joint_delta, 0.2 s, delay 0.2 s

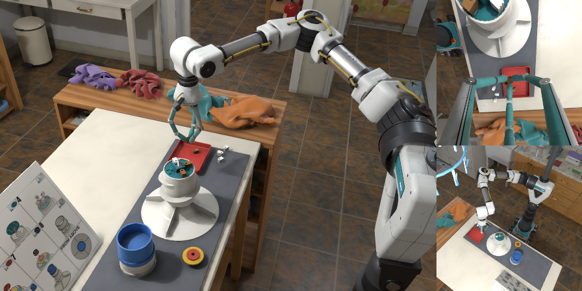R joints 115 46 -110 97 104 -85 85, 617 -268 169, 0 0 -100, 79 -61 0, 11, tips 0 -11 199, 10 6 199, -11 7 199. Torso joints 349. Base. Camera 322 717 979, 15 -76 -63, -97 -23 4

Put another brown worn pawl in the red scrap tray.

R425526448492432594550489t500507498i493496497m509494497 B500500500
